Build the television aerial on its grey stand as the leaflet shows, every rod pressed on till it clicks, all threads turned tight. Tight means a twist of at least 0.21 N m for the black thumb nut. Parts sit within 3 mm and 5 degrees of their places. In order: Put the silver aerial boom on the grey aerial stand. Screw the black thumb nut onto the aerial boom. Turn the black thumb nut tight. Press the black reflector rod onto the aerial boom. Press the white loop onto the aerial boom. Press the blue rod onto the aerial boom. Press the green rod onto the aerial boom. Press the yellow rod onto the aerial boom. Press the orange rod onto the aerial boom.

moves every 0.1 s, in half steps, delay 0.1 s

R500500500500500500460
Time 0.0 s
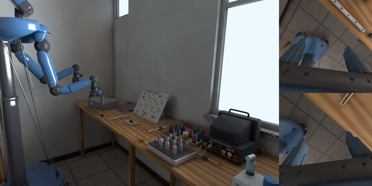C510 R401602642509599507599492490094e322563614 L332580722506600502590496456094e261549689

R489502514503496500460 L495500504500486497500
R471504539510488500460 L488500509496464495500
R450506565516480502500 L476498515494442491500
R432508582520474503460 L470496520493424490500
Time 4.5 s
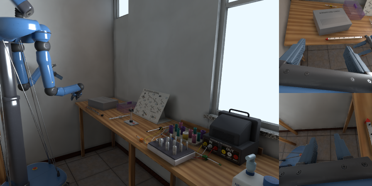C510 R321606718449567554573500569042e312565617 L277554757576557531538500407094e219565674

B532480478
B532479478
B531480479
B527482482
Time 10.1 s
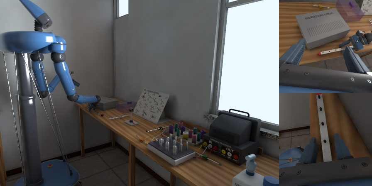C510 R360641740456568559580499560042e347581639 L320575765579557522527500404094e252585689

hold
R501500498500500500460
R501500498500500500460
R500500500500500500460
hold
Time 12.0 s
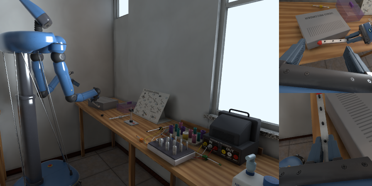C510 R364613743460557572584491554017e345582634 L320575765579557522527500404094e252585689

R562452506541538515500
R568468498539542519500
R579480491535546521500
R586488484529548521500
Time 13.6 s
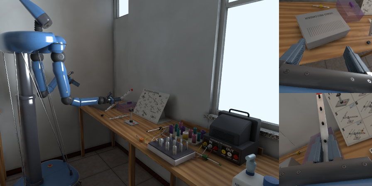C510 R450602707581507558553532422017e341585622 L320575765579557522527500404094e252585689

R587498420504552518500
R583494422503552520500
R579490424503550520500
R575490426502548521500
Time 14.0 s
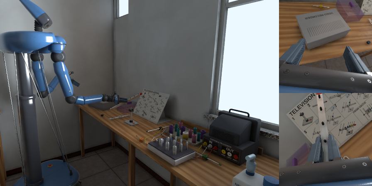C510 R469602689595520523514540409017e348583626 L320575765579557522527500404094e252585689

R570486430501548523500
R564482433499548524500
R558480438499548524500
R551478441498546526500
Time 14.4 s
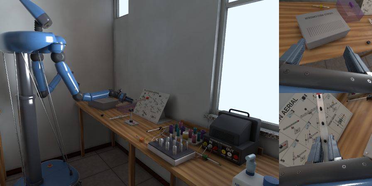C510 R483600674592536489474539412017e361579634 L320575765579557522527500404094e252585689

R543478442497544530500
R534482443496542532500
R527484443493540532500
R516486448492536534500
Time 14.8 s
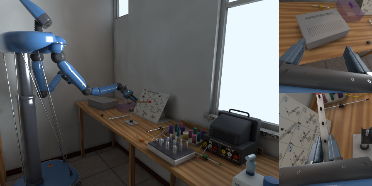C510 R492596661573555460439527426017e379568642 L320575765579557522527500404094e252585689

R502492454491530533500
R490502463491522528500
R487508473493516522500
R488508483494510518500
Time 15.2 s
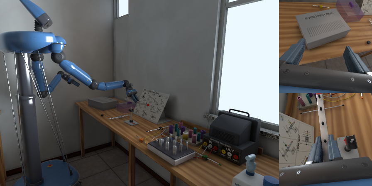C510 R492596651549566443421506439017e393555647 L320575765579557522527500404094e252585689

R492506491
hold
R498498499500500500500
hold
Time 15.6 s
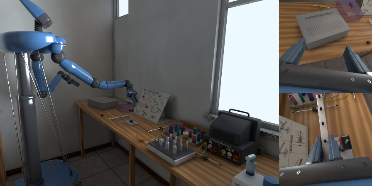C510 R491597650543568440419500442017e395551647 L320575765579557522527500404094e252585689

R500500497
R495504479
R491506456
R488510439500502500500
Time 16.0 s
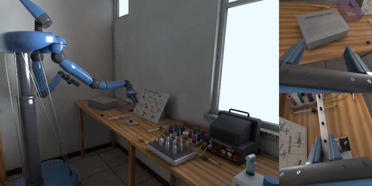C510 R490597647543568440419500442017e395553646 L320575765579557522527500404094e252585689

R488510432
R488510436
R488508449
R494506468
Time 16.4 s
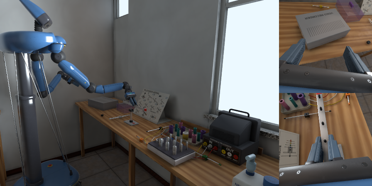C510 R488600633542568440418500442017e390561638 L320575765579557522527500404094e252585689

R498502483
R499500494
hold
hold
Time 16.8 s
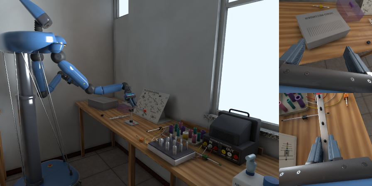C510 R487601629542568440418500442017e388563636 L320575765579557522527500404094e252585689

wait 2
R500502500
R500504497502500501500
R500506497
R500508500
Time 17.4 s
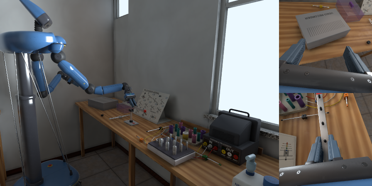C510 R487601629542568440418500442017e388563636 L320575765579557522527500404094e252585689

R499512502
R500514500
R500518500
R500522500
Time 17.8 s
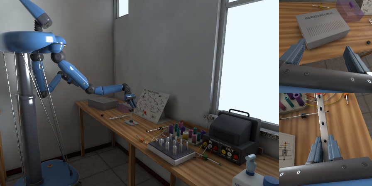C510 R487604629542568440418500442017e388563635 L320575765579557522527500404094e252585689

R499522502
R500516500
R498512499
R498508499
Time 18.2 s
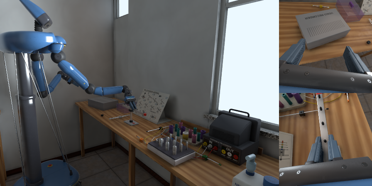C510 R487609629542568440418500442017e388563636 L320575765579557522527500404094e252585689

hold
R500500500
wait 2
R500498500500500500517
R500496500
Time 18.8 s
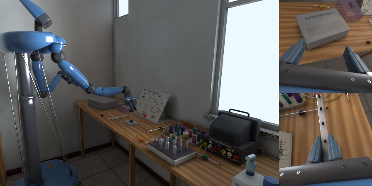C510 R487610629542568440418500442017e388563635 L320575765579557522527500404094e252585689

hold
hold
hold
hold
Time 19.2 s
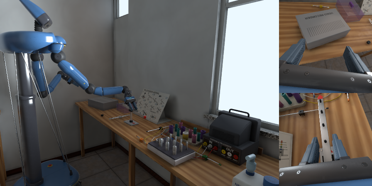C510 R487609629542568440418500442034e388563636 L320575765579557522527500404094e252585689

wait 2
R497480500
R499460502500498497500
R513446502501494486500
R525438503500488470518
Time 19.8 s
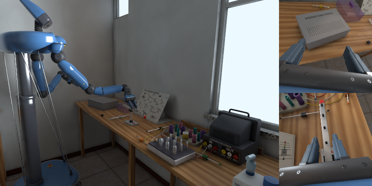C510 R488604630544567441419502441034e388564635 L320575765579557522527500404094e252585689

R526426505499482457500
R524416508499478452500
R517410510495476449500
R510406510491474448500
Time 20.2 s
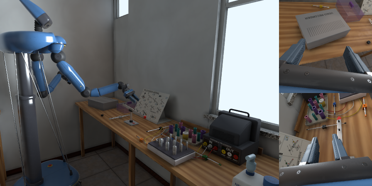C510 R493587631571548449433525431036e380570633 L320575765579557522527500404094e252585689

R502402511487472450500
R494400515484470451500
R487400520480470453500
R481400526478470456500
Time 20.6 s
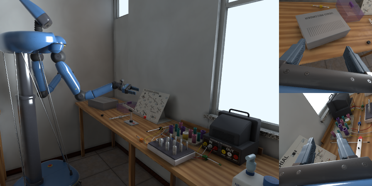C510 R493566634592514463461537416052e368577628 L320575765579557522527500404094e252585689

R477402535475468457500
R471408546471468459500
R467418558469466462500
R465428571463464465500
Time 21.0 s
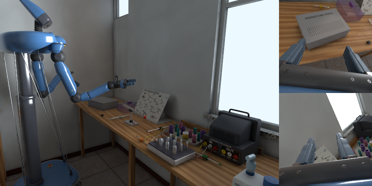C510 R487545643597479487493527404052e360581624 L320575765579557522527500404094e252585689

R461444583461464469500
R458460593459464472500
R457476602458462476500
R456492607457462481500
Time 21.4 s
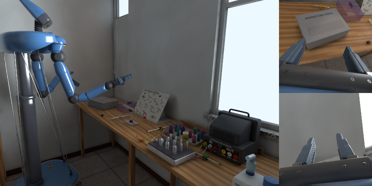C510 R479534662589459522522496403052e356582622 L320575765579557522527500404094e252585689

R453510607456462485500
R451526606456464489500
R450542605453464493500
R448554603454464495500
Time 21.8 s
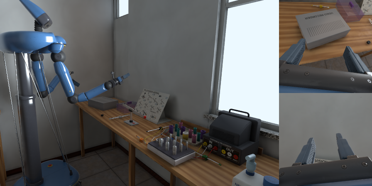C510 R468537685574464557544462419052e354582623 L320575765579557522527500404094e252585689

R446564597454466498500
R441572590454466498500
R438580581453468500500
R436586572453470503500
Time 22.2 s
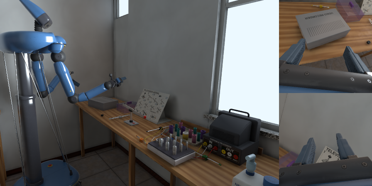C510 R456551705556487582560438450052e354582624 L320575765579557522527500404094e252585689

R436592562452470504500
R436594552452470504500
R436596540452474504500
R433596530451476506500
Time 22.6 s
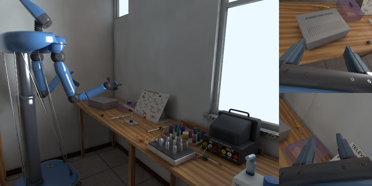C510 R442572718536520591569428489052e354582626 L320575765579557522527500404094e252585689

R432594517450476507500
R434592506450478507500
R434592496451480506500
R435588487451482506500
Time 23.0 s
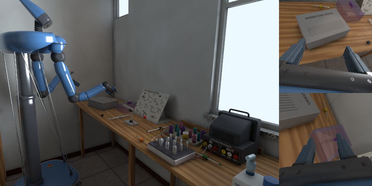C510 R427593721520555581571435527052e353582628 L320575765579557522527500404094e252585689

R439582475448484506500
R442576464448486506500
R445572457448490506500
R446566448448492506500
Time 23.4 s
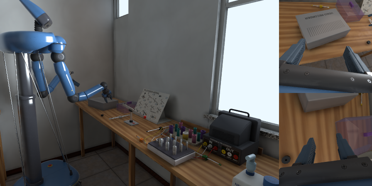C510 R414611715509583556569454557052e351582630 L320575765579557522527500404094e252585689

R452560437448494506500
R460556430448496506500
R471548429455500507500
R482536434462504507500
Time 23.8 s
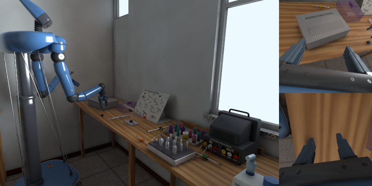C510 R404624701503598521568483571052e349582631 L320575765579557522527500404094e252585689

R488526446471504506500
R494516461478504503500
R497508478
hold
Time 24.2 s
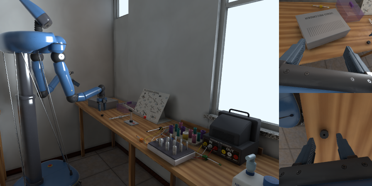C510 R402629690500600501570500571052e349582631 L320575765579557522527500404094e252585689

hold
hold
R500516500500498500500
R501532498
R501540496500498500500
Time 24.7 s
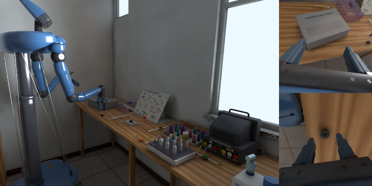C510 R402631690500600500570500571052e348582631 L320575765579557522527500404094e252585689

R501542496
R500538497
R501532498
R500524500
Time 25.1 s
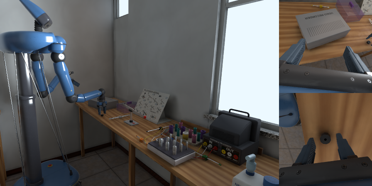C510 R402640689500600500569500572052e348583630 L320575765579557522527500404094e252585689

R500514500
R500506500
hold
hold
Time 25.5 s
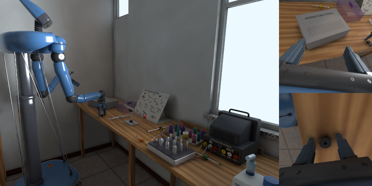C510 R402643689500600500569500572052e348583630 L320575765579557522527500404094e252585689

hold
hold
R500500500500500500460
R500500500500500500460
R500500500500500500460
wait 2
R498498499500500500460
hold
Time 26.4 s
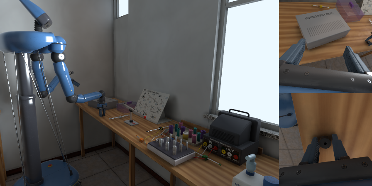C510 R402643689500600500569500572027e348583630 L320575765579557522527500404094e252585689

hold
hold
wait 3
R500482500
R504464498498496499500
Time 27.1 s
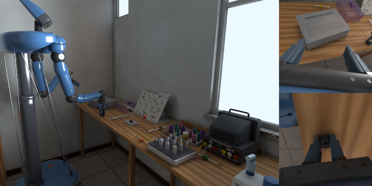C510 R402643689500600500569500572025e348583630 L320575765579557522527500404094e252585689

R517450490498478499500
R533442479498456499500
R555442466497436498500
R575448453498420496500
